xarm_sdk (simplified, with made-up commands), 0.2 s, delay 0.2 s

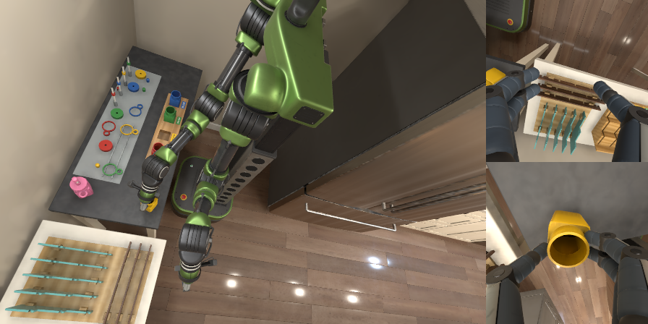R 317 382 938, 0 -2 -100, -14 -99 2, 42, tips 0 -30 145, 12 30 147, -12 30 147. L 117 632 1122, 0 0 -100, -22 97 0, 70, tips 0 44 146, 12 -43 147, -12 -43 147. Base. Camera 213 655 2012, -24 -46 -85, -94 -13 33
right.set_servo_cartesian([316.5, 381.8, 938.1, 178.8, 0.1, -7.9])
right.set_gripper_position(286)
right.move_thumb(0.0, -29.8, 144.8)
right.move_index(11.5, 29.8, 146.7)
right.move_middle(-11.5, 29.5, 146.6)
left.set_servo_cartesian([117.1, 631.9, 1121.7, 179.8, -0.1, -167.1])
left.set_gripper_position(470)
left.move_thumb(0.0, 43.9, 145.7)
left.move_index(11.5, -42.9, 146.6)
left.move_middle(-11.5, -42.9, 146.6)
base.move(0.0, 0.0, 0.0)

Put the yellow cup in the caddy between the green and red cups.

right.set_servo_cartesian([317.3, 379.8, 958.8, 178.9, 0.1, -7.9])
right.set_gripper_position(188)
right.move_thumb(0.0, -21.3, 142.8)
right.move_index(11.5, 21.6, 144.7)
right.move_middle(-11.5, 22.3, 145.6)
left.set_servo_cartesian([117.0, 631.8, 1121.8, 179.8, 0.0, -167.1])
left.set_gripper_position(472)
left.move_thumb(0.0, 44.1, 145.9)
left.move_index(11.5, -43.3, 146.6)
left.move_middle(-11.5, -43.3, 146.6)
base.move(-0.1, 0.1, 0.0)
